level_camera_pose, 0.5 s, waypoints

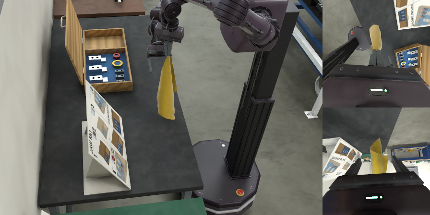R 50 1171 1482, 13 57 -81, 99 0 16, 90. L 70 927 1288, 0 100 0, -96 0 28, 0. Base. Camera 1348, 3 70 72, 100 -5 0
R512793620513557419599500516090 L517732572500600500404500528000 B500500500

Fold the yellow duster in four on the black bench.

B499500500
